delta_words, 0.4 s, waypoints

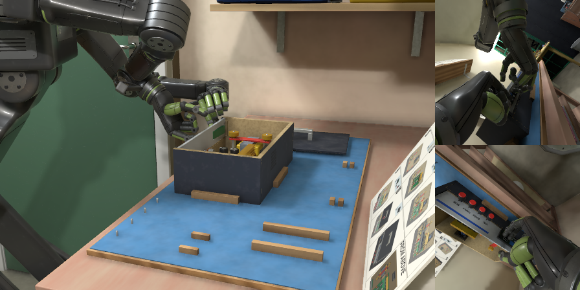R -39 284 1122, 93 2 -36, -2 100 -1, 34, tips 16 22 124, 24 71 125, 6 71 125, -10 40 66, -22 39 60. L -13 304 1163, 18 61 -77, 31 71 63, 0, tips 21 -44 81, 17 -49 125, 6 -44 75, -10 -40 66, -22 -39 60. Base. Camera 390, 0 29 96, 100 1 0

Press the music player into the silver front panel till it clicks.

R right 6 near 2 tipaway 0 open 1t500500500i499500501m500500501r500500499l500500499 L right 2 near 1 tipaway 0t500499501i499494501m500500500r500500500l500500500
